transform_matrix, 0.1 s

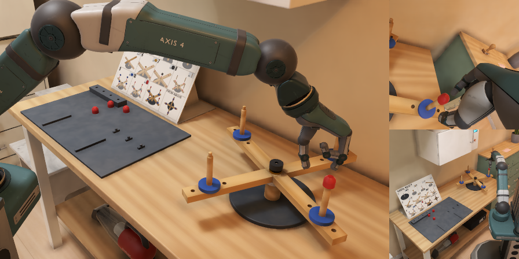R 91 -713 227, 0 -1 -100, 2 -100 1, 24, tips 15 20 125, 15 73 126, 6 44 74. Base. Camera -559 -531 655, 87 9 -49, 11 -99 1
matrix: 1.000 0.023 0.000 0.091 0.023 -1.000 -0.005 -0.713 0.000 0.005 -1.000 0.227; gripper: 0.024; thumb: 0.015 0.020 0.125; index: 0.015 0.073 0.126; middle: 0.006 0.044 0.074
base: 0.000 0.000 0.000

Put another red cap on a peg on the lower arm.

matrix: 1.000 0.023 0.000 0.091 0.023 -1.000 -0.006 -0.714 0.000 0.006 -1.000 0.227; index: 0.016 0.073 0.126
